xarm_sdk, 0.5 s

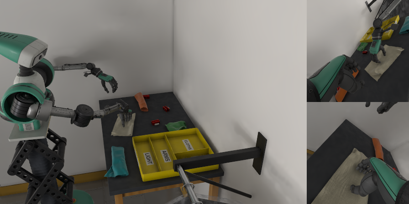R 510 177 22, 0 2 -100, 21 98 2, 50, tips 15 14 124, 21 79 126, 4 79 125, -12 80 122, -27 82 109. L 445 356 184, 21 -14 -97, -80 54 -26, 34, tips 15 -22 124, 21 -71 125, 4 -72 125, -13 -72 122, -28 -74 109. Base. Camera 407 -1528 1069, 16 87 -47, 98 -19 -3
right.set_servo_cartesian([509.7, 177.3, 21.8, 179.0, 0.0, 167.8])
right.set_gripper_position(442)
right.move_thumb(14.8, 14.3, 124.3)
right.move_index(20.8, 79.2, 125.5)
right.move_middle(3.9, 79.2, 125.4)
right.move_ring(-12.4, 79.9, 121.7)
right.move_little(-27.5, 81.5, 109.0)
left.set_servo_cartesian([444.7, 356.2, 184.5, -165.1, 0.2, -124.0])
left.set_gripper_position(303)
left.move_thumb(15.3, -22.3, 124.1)
left.move_index(20.9, -71.3, 125.3)
left.move_middle(4.0, -71.8, 125.2)
left.move_ring(-12.5, -72.0, 121.6)
left.move_little(-27.7, -74.2, 109.4)
base.move(0.0, 0.0, 0.0)

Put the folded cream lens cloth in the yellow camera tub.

right.set_servo_cartesian([509.6, 178.0, 13.3, 179.0, 0.0, 167.8])
right.set_gripper_position(444)
right.move_thumb(15.0, 13.9, 124.3)
right.move_index(20.7, 79.7, 125.5)
right.move_middle(3.9, 79.3, 125.3)
right.move_ring(-12.4, 80.0, 121.8)
right.move_little(-27.4, 81.5, 109.0)
left.set_gripper_position(308)
left.move_thumb(14.8, -21.4, 124.8)
left.move_index(21.1, -71.4, 125.9)
left.move_middle(4.0, -71.6, 125.1)
left.move_ring(-12.7, -71.3, 121.9)
left.move_little(-27.9, -73.4, 109.4)
base.move(0.1, 0.0, 0.0)
